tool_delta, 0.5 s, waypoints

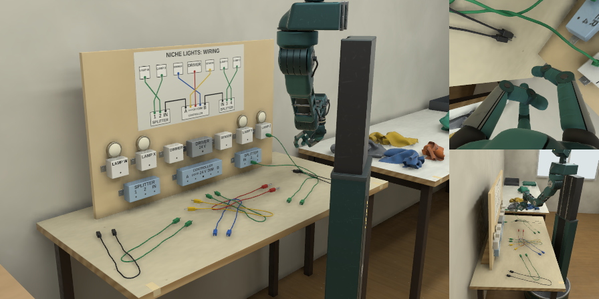R 352 609 2161, -39 77 50, -55 -63 55, 35, tips 0 30 106, 21 12 152, -21 12 153. Base. Camera 735, 0 28 96, 100 1 0

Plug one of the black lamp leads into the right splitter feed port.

R507443520499501510499t500500499i500500499m501500499 B500500500
